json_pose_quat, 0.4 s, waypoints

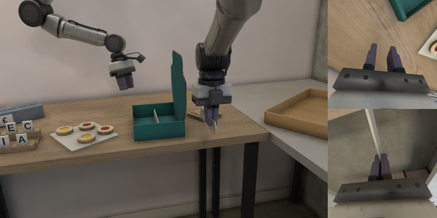R 247 -275 904, 0 0 -100, 97 -25 0, 2. L 138 194 914, 11 -20 -97, -87 -49 0, 26. Base. Camera -139 -894 1181, 35 88 -32, 92 -39 -4
{"right": {"position": [0.247, -0.275, 0.904], "rotation": [0.001, -0.790, -0.613, -0.001], "gripper": 0.002}, "left": {"position": [0.138, 0.194, 0.914], "rotation": [0.058, 0.859, -0.499, 0.099], "gripper": 0.026}, "base": [0.000, 0.000, 0.000]}

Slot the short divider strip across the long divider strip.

{"right": {"position": [0.151, -0.264, 0.903], "rotation": [0.001, -0.875, -0.485, -0.001], "gripper": 0.000}, "left": {"position": [0.138, 0.195, 0.914]}}
